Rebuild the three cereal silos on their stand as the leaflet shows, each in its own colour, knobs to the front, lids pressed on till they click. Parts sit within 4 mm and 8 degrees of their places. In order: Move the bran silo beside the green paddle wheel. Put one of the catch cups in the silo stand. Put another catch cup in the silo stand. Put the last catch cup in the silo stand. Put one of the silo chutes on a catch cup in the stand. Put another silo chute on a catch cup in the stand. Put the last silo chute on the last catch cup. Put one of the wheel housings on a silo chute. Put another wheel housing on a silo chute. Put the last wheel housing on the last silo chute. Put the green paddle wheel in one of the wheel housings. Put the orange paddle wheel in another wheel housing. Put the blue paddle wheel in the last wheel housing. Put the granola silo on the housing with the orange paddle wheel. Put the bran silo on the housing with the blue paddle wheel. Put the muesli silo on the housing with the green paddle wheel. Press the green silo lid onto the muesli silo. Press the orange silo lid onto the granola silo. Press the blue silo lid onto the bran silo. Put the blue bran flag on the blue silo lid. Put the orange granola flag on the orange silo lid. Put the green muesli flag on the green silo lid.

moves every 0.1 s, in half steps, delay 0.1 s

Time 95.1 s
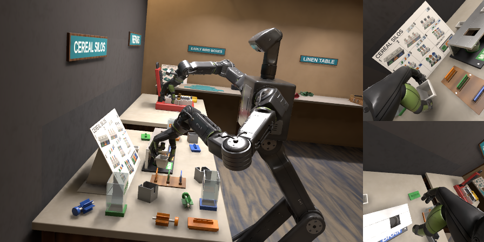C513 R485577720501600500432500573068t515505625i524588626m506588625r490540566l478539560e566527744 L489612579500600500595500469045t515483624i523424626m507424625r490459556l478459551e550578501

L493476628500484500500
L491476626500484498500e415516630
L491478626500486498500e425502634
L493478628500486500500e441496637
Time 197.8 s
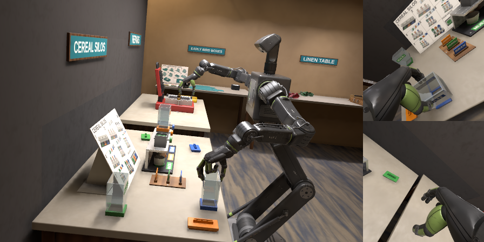C513 R513577815500600501400500505068t515505624i524588625m506588625r490540566l479539559e607542843 L538620552500600500600500497053t515487624i523419625m506419625r490460563l479461557e629575583

L493462516i499510499r500500497l501499498
L486440539r500500497l500500498
L477424565502500500500e496486494
L469418590r500499497l500500498e490484493
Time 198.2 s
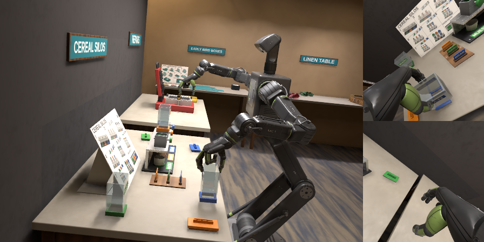C513 R513577815500600501400500505068t515505624i524588625m506588625r490540566l479539559e607542843 L536611558500600500600500497053t515488625i523420626m507420625r490460559l479461554e630573582

L464418604e479476487
L462420610e471470484
L462420610i500509499r499499499l500499499e461464482
L462420608e451452481
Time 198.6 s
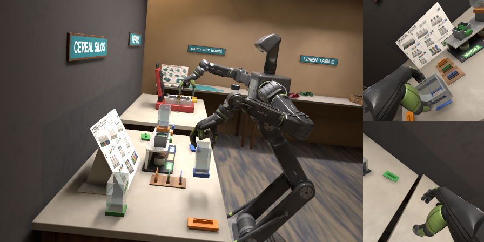C513 R513577815500600501400500505068t515505624i524588625m506588625r490540566l479539559e607542843 L529593581500600500600500497053t515488625i523420626m507420625r490459557l479460552e626568580

L462422608e443440481
L462422610502500502500r500498499l500499499
L464420610
L464422610
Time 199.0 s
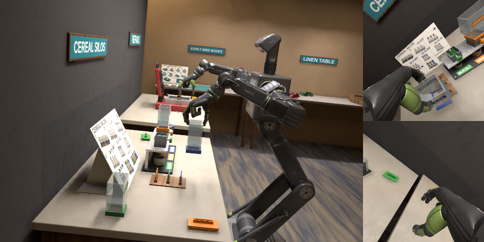C513 R513577815500600501400500505068t515505624i524588625m506588625r490540566l479539559e607542843 L520576604500600499600500498053t515488625i524420626m507420625r490458556l478459551e613555576

L464420608502502500500
L466422608
L466422608e424394534
L464420608502500500500e426392548
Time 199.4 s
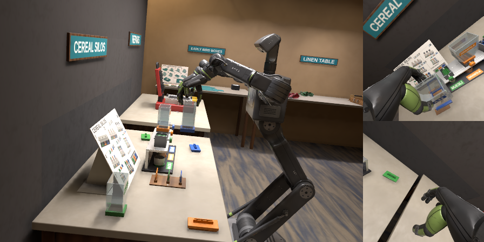C513 R513577815500600501400500505068t515505624i524588625m506588625r490540566l479539559e607542843 L514562624500600499600500497053t515488625i524420626m507420625r490457556l478459551e596534578

L466420608e429398560
L466422610e432408570
L466428610e434418578
L464438612e436428586
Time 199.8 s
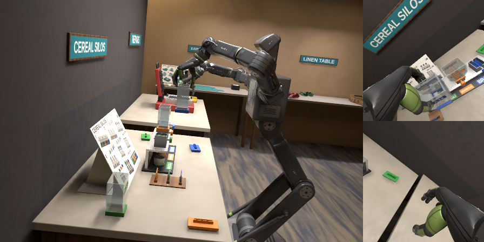C513 R513577815500600501400500505068t515505624i524588625m506588625r490540566l479539559e607542843 L504543651501600500600499498053t515488625i524420626m507420625r490457556l478459551e580511591

L462452618e439440593
L461472624502500500500e439452601
L461488626e440466605
L461496626e444478609
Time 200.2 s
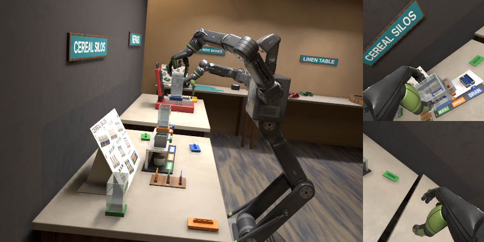C513 R513577815500600501400500505068t515505624i524588625m506588625r490540566l479539559e607542843 L496535678501600500600499498053t515488625i524420626m507420625r490457556l478459551e566498612

L462512618e448492607
L466534606e453506597
L475562585502500502500e460518574
L485594557e465530548
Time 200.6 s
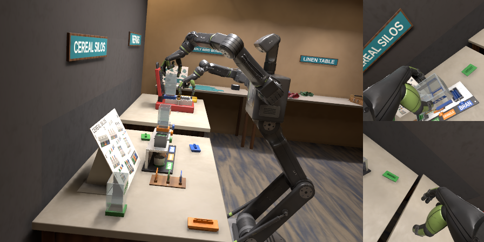C513 R513577815500600500400500505068t515505624i524588625m506588625r490540566l479539559e607542843 L488538701501600500600499498053t515488625i524420626m507420625r490457556l478459551e554495635

L492614534e465538528
L495620522e467540522
L499602514e473536517
L502572508e481528513
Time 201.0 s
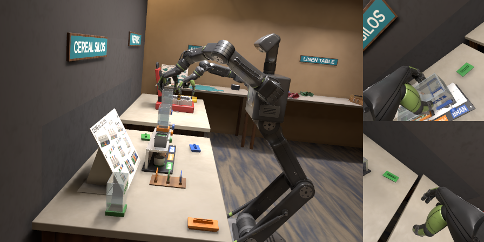C513 R513577815500600501400500505068t515505624i524588625m506588625r490540566l479539559e607542843 L484565711501600500600499498053t515488625i524420626m507420625r490457556l478459551e547503643

L502538504e490516509
L502514500
hold
hold
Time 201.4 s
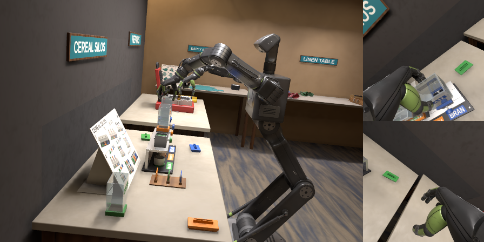C513 R513577815500600500400500505068t515505624i524588625m506588625r490540566l479539559e607542843 L484573713500600500600500498053t515488625i524420626m507420625r490457556l478459551e544507645

hold
hold
hold
L504496494
hold
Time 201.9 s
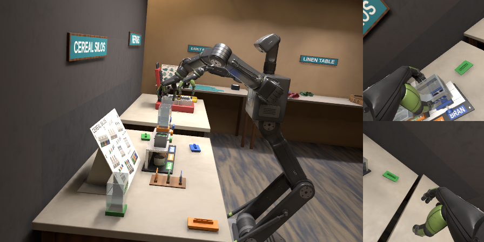C513 R513577815500600500400500505068t515505624i524588625m506588625r490540566l479539559e607542843 L484573712500600500600500498053t515488625i524420626m507420625r490457556l478459551e544507645

hold
hold
L504500498502504502500
L506502500502506504500
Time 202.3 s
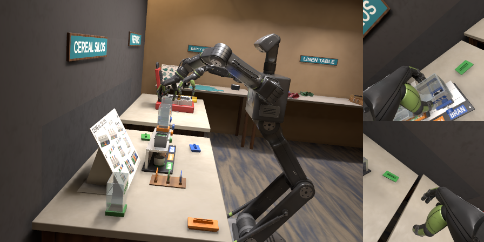C513 R513577815500600500400500505068t515505624i524588625m506588625r490540566l479539559e607542843 L484572712500600500600500498053t515488625i524420626m507420625r490457556l478459551e544506644

L506506500
L502508498
L502512498m499508499
L502514498
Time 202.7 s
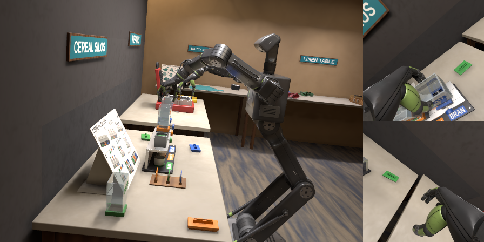C513 R513577815500600500400500505068t515505624i524588625m506588625r490540566l479539559e607542843 L484574712498600501600502496053t515488625i524420626m507420625r490457556l478459551e544507643

L504512498
L504512496
hold
L502498498
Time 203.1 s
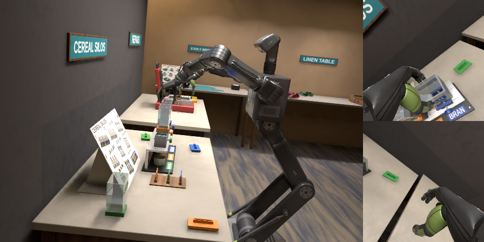C513 R513577815500600500400500505068t515505624i524588625m506588625r490540566l479539559e607542843 L484577712498600501600502496053t515488625i524420626m506420625r490457556l478459551e543508644

hold
hold
hold
hold
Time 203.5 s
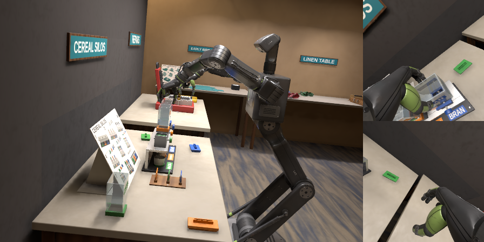C513 R513577815500600500400500505068t515505624i524588625m506588625r490540566l479539559e607542843 L484577712498600501600502496053t515488625i524420626m506420625r490457556l478459551e543509644

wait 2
Lt501491499i500504499m500504499
Lt500501500i500499500m500499500
Lt500502500i500498500m500498500
Lt500504500i500496500m500496500
Lt500507500i500493500m500493500r500502502l500501502
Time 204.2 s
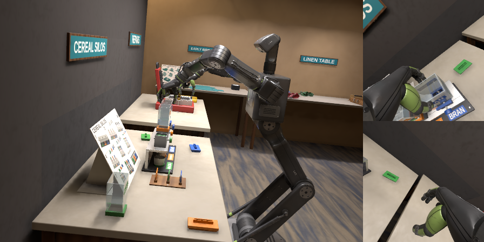C513 R513577815500600500400500505068t515505624i524588625m506588625r490540566l479539559e607542843 L484577712498600501600502496057t515490625i524418625m506418625r490457556l478459551e543509644

Lt500505500r500501504l500501503
Li500497500m500497500r500503505l501503504
Lr500501506l501501505
L502494498r500500504
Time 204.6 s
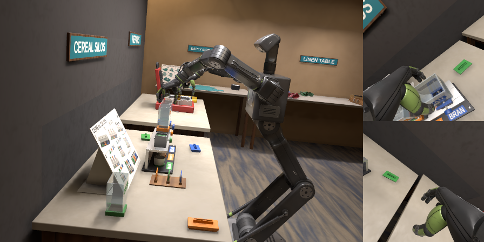C513 R513577815500600500400500505068t515505624i524588625m506588625r490540566l479539559e607542843 L484577712498600501600502496069t515495625i524412625m506412625r490459560l478460554e543509644

L502484498r500499503l500500503
L501462490t500499500r500500502
L501442480r500500502l500500502e515476487
L500436456498500500500e521472473
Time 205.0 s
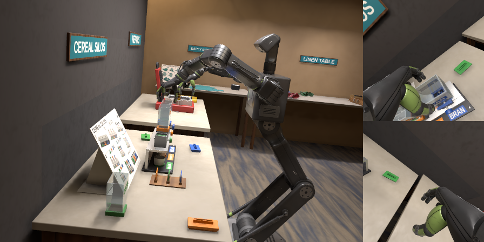C513 R513577815500600500400500505068t515505624i524588625m506588625r490540566l479539559e607542843 L484574712499600501600502496069t515495625i524412625m506412625r490459564l478461558e544507643

L496444426494500500500r500500501e524480453
L492464396492500500500e526492432
L491484378490500501500e530500422
L491496370490500501500e530508420
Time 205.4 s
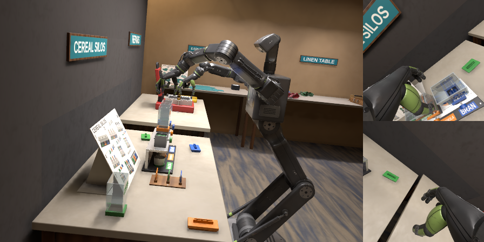C513 R513578815500600500400500505068t515505624i524588625m506588625r490540566l479539559e607542843 L483563697498600497600501496068t515495625i524412625m506412625r490459566l478461560e550503632

L493504370490500501500e532514422
L493516372490500501500e532520426
L493526374490498501500e528538426
L493536374490498501500e524552429
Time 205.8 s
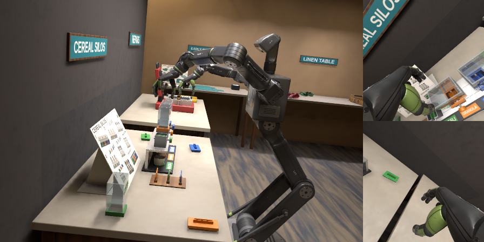C513 R513577815500600500400500505068t515505624i524588625m506588625r490540566l479539559e607542843 L481564669498600490600501495068t515495625i524412625m506412625r490459566l478461560e557506614

L493544376490500501500e527554434
L491546378490500501500e527558440
L493548376490500501500
L493548376490500501500
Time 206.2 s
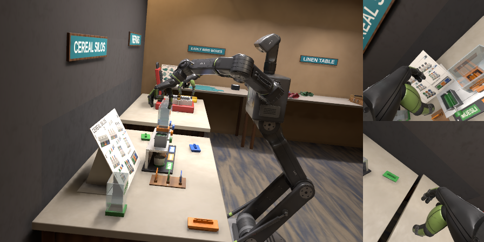C513 R513577815500600500400500505068t515505624i524588625m506588625r490540566l479539559e607542843 L479573642498599483600501496068t515495625i524412625m506412625r490459566l478461560e563517599

L493548378490498501500e530550460
L494548380490498501500
L494550380490500501500
L494548380490500501500
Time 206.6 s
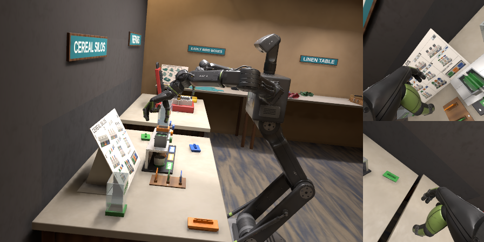C513 R513577815500600501400500505068t515505624i524588625m506588625r490540566l479539559e607542843 L477584615499597477600500496068t515495625i524412625m506412625r490459566l478461560e570528590

L494548380490500501500
L494546380490500501500
L495546378490500501500
L496546386490500503500
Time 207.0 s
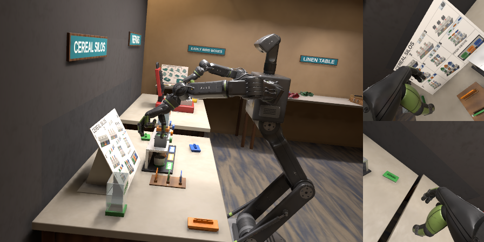C513 R513577815500600501400500505068t515505624i524588625m506588625r490540566l479539559e607542843 L475595589499595470600500496068t515495625i524412625m506412625r490459566l478461560e573535586

L496548394490500503500
L496540418492500500500
L497528448
L499514476
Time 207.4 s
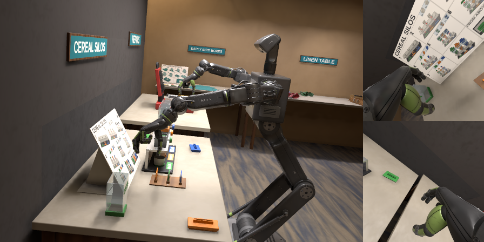C513 R513577815500600501400500505068t515505624i524588625m506588625r490540566l479539559e607542843 L474606566499593464600500496068t515495625i524412625m506412625r490459566l478461560e572541587

L502504492498500502500
hold
hold
hold
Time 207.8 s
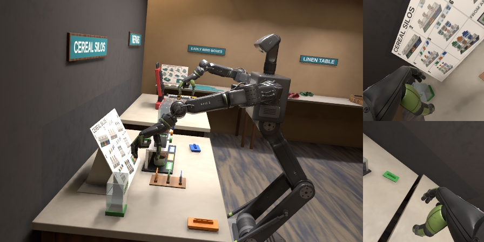C513 R513577815500600501400500505068t515505624i524588625m506588625r490540566l479539559e607542843 L473608562498593463600501496068t515495625i524412625m506412625r490459566l478461560e571543587

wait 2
L502496504
hold
L502498502
hold
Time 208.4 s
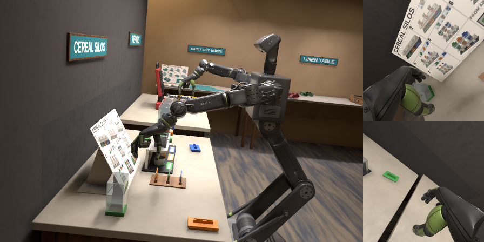C513 R513577815500600501400500505068t515505624i524588625m506588625r490540566l479539559e607542843 L473608563498593463600501496068t515495625i524412625m506412625r490459566l478461560e571543587

hold
B501501500
B505508501
B513519503
B522531505
